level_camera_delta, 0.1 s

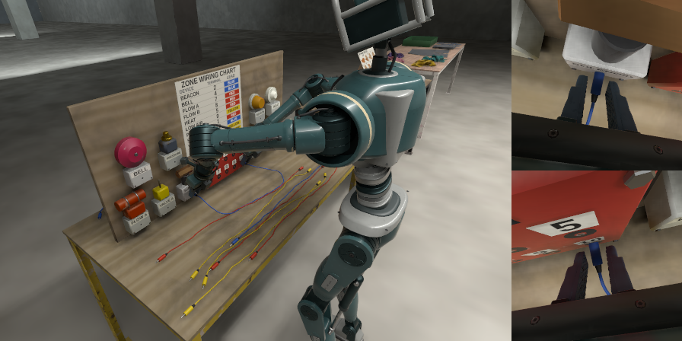R -71 686 1250, -38 87 30, 61 0 79, 24. L -269 681 988, -40 87 29, 59 0 80, 24. Base. Camera 744, -1 51 86, 100 3 0

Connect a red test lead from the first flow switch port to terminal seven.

R508488496500509500496 L505489492500492500496
